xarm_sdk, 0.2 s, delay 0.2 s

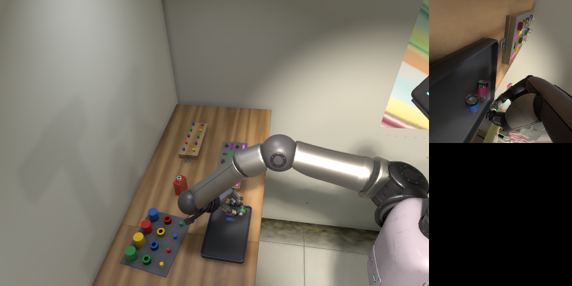R 447 -231 33, -75 6 -66, -9 -100 0, 4, tips 13 28 104, 13 51 105, 6 38 53, -8 35 48. Base. Camera 360 412 889, 18 -73 -66, -98 -18 -6
arm.set_servo_cartesian([446.6, -231.0, 32.7, 179.8, 48.9, -5.0])
arm.set_gripper_position(38)
arm.move_thumb(12.8, 28.2, 104.2)
arm.move_index(13.1, 51.0, 105.1)
arm.move_middle(5.5, 37.8, 52.9)
arm.move_ring(-8.5, 35.1, 47.8)
base.move(0.0, 0.0, 0.0)

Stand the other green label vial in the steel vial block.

arm.set_servo_cartesian([463.6, -276.8, 74.5, 179.9, 31.8, 2.6])
arm.set_gripper_position(0)
arm.move_thumb(13.8, 36.2, 102.2)
arm.move_index(14.1, 43.8, 103.2)
arm.move_middle(5.5, 38.0, 53.7)
arm.move_ring(-8.5, 35.7, 47.8)
